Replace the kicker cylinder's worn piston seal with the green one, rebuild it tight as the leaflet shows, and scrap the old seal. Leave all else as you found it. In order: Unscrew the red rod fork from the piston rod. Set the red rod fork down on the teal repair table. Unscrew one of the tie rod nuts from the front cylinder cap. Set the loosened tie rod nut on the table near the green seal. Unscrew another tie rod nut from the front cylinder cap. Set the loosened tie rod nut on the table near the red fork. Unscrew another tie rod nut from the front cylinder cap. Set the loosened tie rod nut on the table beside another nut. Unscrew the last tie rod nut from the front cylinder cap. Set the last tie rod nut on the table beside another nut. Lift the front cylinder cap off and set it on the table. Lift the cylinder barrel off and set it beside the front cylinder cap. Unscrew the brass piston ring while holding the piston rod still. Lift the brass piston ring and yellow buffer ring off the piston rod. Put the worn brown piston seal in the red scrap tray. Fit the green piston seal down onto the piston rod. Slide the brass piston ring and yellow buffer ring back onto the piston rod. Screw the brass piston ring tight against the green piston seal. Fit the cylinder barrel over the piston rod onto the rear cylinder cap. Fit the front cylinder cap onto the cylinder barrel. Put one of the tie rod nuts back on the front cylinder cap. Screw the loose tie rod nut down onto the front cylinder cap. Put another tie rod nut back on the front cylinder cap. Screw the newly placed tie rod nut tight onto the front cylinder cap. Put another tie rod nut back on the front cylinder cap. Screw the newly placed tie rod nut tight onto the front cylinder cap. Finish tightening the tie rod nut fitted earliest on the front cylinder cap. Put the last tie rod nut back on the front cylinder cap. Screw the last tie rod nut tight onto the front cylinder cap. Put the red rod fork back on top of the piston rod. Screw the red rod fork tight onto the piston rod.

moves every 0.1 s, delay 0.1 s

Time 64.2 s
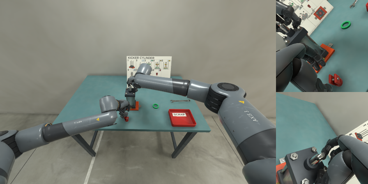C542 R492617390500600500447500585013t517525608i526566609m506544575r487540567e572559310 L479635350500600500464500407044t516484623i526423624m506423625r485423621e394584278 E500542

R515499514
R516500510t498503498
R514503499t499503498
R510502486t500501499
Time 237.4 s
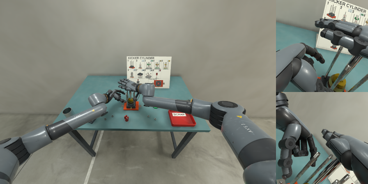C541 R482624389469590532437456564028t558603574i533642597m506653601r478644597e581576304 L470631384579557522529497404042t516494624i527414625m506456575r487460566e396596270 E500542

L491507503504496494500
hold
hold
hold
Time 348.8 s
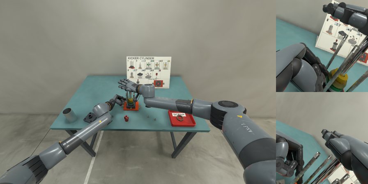C541 R482624389468589533438454564029t558603574i533642596m506653601r478644597e582575305 L476640381582550529533501406000t523456581i524451625m506456575r487460567e406609264 E500542

L513502499
R499519501 L510503509
L508502516i500498501
R499519499 L509502521i500498501
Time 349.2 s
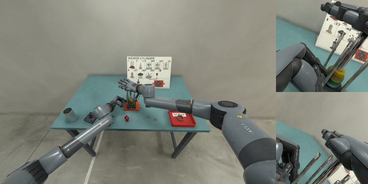C541 R483624389468589533438454564029t558603574i533642596m506653601r478644597e582576305 L478641383581550530534501406000t523457581i523456623m506456575r487460567e409609266 E500542

L510502520
R501519501 L501503511i500499500
L492502499i500500499
R499518499 L490502486
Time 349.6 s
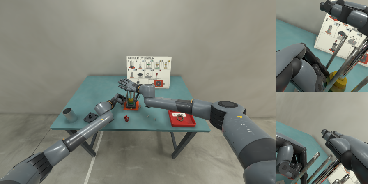C541 R482624388468589533438454563029t558603574i533642596m506653601r478644597e581575304 L477640385582550529533501406000t523456581i524453624m506456575r487460567e408608268 E500542

L497502481i500499500
L509502488
L515502498
R499519500 L509502509
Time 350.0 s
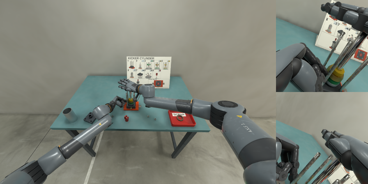C541 R482624389468589533438454564029t558603574i533642596m506653601r478644597e581575304 L478641380581550530534501406000t523457581i523453624m506456575r487460567e408610263 E500542

L509502516i500499500
R499519499 L509502521i500498501
R500519500 L510502520e506494519
L501502511i500498501
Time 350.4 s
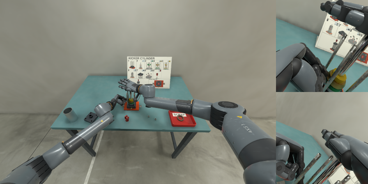C541 R482624389467589533438454563029t558603574i533642596m506653601r478644597e582576304 L479641386582550529534500406000t523457581i524452624m506456575r487460567e410608269 E500542

L492502499i500501500
L490502486
R499518499 L496502481
L508503488
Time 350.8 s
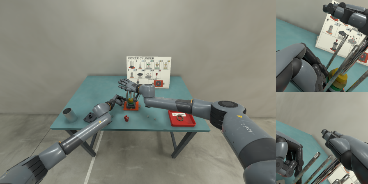C541 R482624389468589533438454564029t558603574i533642596m506653601r478644597e582575304 L476641381582550529533501406000t523456581i523453624m506456575r487460567e406608264 E500542

R499519500 L514502499
L510501509
L509502516i500499500
L510501521i500498501
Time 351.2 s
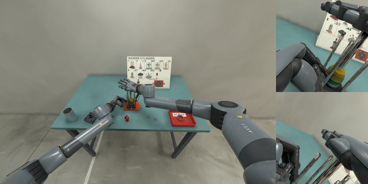C541 R483624389468589533438454564029t558603574i533642596m506653601r478644597e582576304 L478641382581550529534500406000t523457581i523461620m506456575r487460567e409609266 E500542

R500519500 L509501520
L502500513i501489506
R500519500 L496501505i501493503
L492502500i500495502
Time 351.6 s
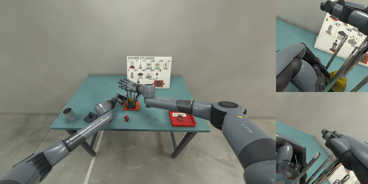C541 R482624388467589533438454563029t558603574i533642596m506653601r478644597e581575304 L477640386582550529533501406000t523457581i523453624m506456575r487460567e408607269 E500542

R499518499 L493502501i500498501
Li500501500
R499519501 L499503503i500502499
Li500502499
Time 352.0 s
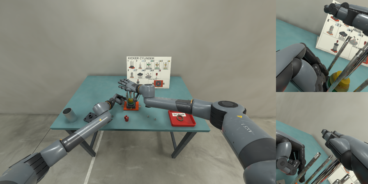C541 R482624388468589533438454564029t558603574i533642596m506653601r478644597e581575304 L476641386582550529533501406000t523456581i524452624m506456575r487460567e407607268 E500542

hold
Li500499500
hold
L500503503
L500504503
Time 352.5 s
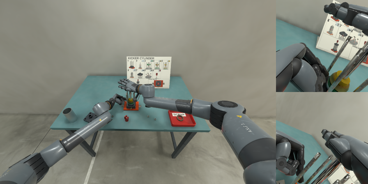C541 R482624389468589533438454564029t558603574i533642596m506653601r478644597e581575304 L475641386582550529533501406000t523457581i523453624m506456575r487460567e407607268 E500542

hold
hold
L500502501
L501502491
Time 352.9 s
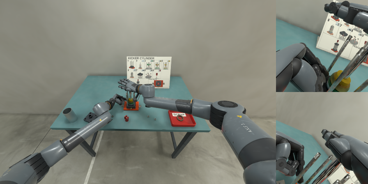C541 R482624389468589533438454564029t558603574i533642596m506653601r478644597e581575304 L475641386582550529533501406000t523457581i523453624m506456575r487460567e407607268 E500542

L502502482
R499518499 L508502486
L514501497
L511502508
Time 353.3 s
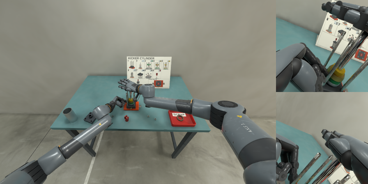C541 R482624389468589533438454564029t558603574i533642596m506653601r478644597e582575305 L478641380581550530534501406000t523457581i523454623m506456575r487460567e408610263 E500542

L508502515i500499500
R500519500 L509502521i500498501
R501519500 L510502521
L502503512i500498501
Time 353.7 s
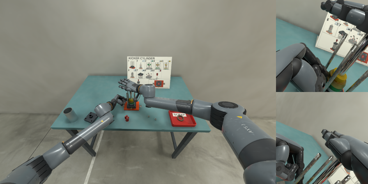C541 R483624389467589533438453563029t558603574i533642596m506653601r478644597e582576304 L479641386582550529534500406000t523457581i524452624m506456575r487460567e410609269 E500542

L492502500
L490502487i500501500
R498518500 L495502480e489502481
L506503486
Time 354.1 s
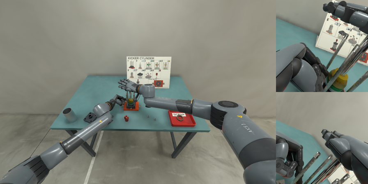C541 R482624389468589533438454564029t558603574i533642596m506653601r478644597e581575304 L476641381582550529533501406000t523456581i524452624m506456575r487460567e407609264 E500542

R500518500501500502500 L514502498i500501500
R499518500 L511502509
R499518499 L510502515
L510502520
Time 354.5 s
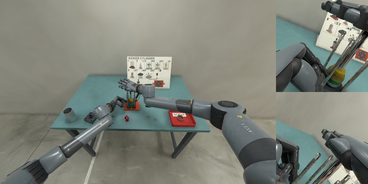C541 R483624389468589533438454564029t558603574i533642596m506653601r478644597e582576304 L478641382581550530534501406000t523457581i523458622m506456575r487460567e409609266 E500542

R500519500 L511502522
L504502513i500497501
L492502500
L490502487
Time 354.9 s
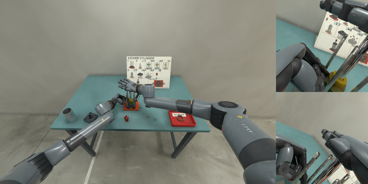C541 R482624388468589533438454564029t558603574i533642596m506653601r478644597e581575304 L477641386582550529533500406000t523456581i524452624m506456575r487460567e408608268 E500542

R499518499 L495502481
L507502487i500501500
R499518500 L513502498
L510502508
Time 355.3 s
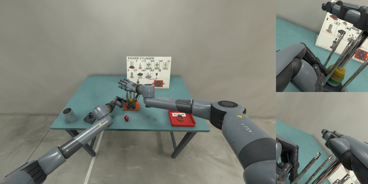C541 R482624389468589533438454564029t558603574i533642596m506653601r478644597e581575304 L477641380581550530534501406000t523456581i523454623m506456575r487460567e408610263 E500542

L509502515
R500519500 L509502520
L509502521i501492504
R500519500 L504502514i501490505
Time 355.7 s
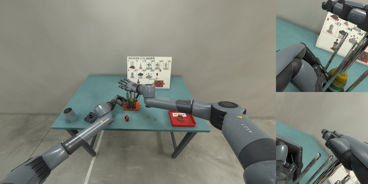C541 R483624389467589533438454564029t558603574i533642596m506653601r478644597e582576304 L478641386582550529533501406000t523457581i523455623m506456575r487460567e410609269 E500542

L495502503i500495502
L491502488i500497501
R498518499 L494502480i500499500
R499518500 L506502486i500502499
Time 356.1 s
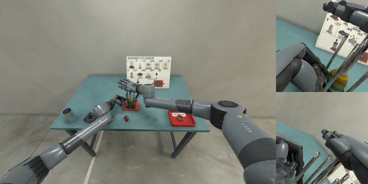C541 R482624388468589533438454564029t558603574i533642596m506653601r478644597e582575304 L476641381582550529533501406000t523456581i524450625m506456575r487460567e407609264 E500542

R499518501 L514502498i500503499
L511502509
R499518500 L509502515i500501500
L509502520
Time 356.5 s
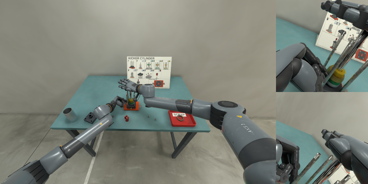C541 R483624389468589533438454564029t558603574i533642596m506653601r478644597e582576304 L478641382581550529534501406000t523457581i523460621m506456575r487460567e409610265 E500542

L508501521
R500519500 L503501514
L494502504i500495502
L491502500
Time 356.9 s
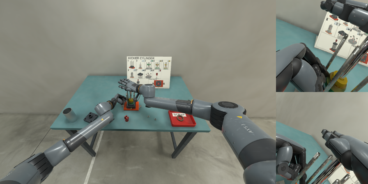C541 R482624388467589533438454564029t558603574i533642596m506653601r478644597e581576304 L477641386582550529533501406000t523457581i523453624m506456575r487460567e408608268 E500542

R499518499 L493502501i500498501
Li500501500
Li500502499
R499518500 L500502502
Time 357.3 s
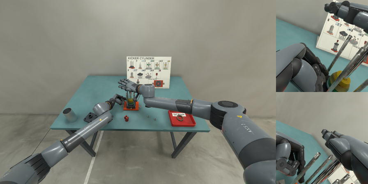C541 R482624388468589533438454564029t558603574i533642596m506653601r478644597e581575304 L476641386582550529533501406000t523456581i524452624m506456575r487460567e408608268 E500542

L499502502
L498502502i500499500
hold
R500518500 L500502502
